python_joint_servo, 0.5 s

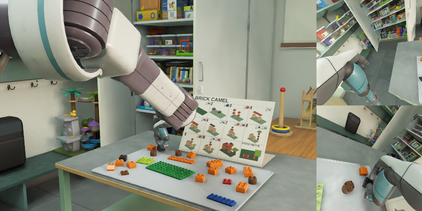R joints 73 17 -50 39 68 -46 -32, 958 -154 27, 4 2 -100, 80 60 4, 7, tips 24 38 133, 26 76 135, 8 55 81. L joints 94 51 -59 118 54 -105 73, 683 237 465, 0 0 -100, -93 -37 0, 119, tips 22 14 152, 30 -130 154, 6 -130 154. Torso joints 521. Camera -559 -514 522, 96 23 -18, 24 -97 -1
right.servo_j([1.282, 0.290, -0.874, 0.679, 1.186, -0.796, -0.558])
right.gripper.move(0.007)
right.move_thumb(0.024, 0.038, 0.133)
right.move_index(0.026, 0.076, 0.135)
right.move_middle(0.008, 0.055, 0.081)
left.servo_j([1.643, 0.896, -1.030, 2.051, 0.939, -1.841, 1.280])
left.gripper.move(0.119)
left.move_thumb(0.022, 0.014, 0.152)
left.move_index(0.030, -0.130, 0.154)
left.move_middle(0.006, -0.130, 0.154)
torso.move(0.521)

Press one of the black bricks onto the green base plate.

right.servo_j([1.179, 0.471, -0.938, 1.135, 0.821, -0.825, 0.120])
right.gripper.move(0.000)
right.move_thumb(0.024, 0.042, 0.132)
right.move_index(0.027, 0.071, 0.133)
right.move_middle(0.008, 0.056, 0.080)
left.servo_j([1.645, 0.897, -1.028, 2.052, 0.940, -1.842, 1.279])
torso.move(0.520)
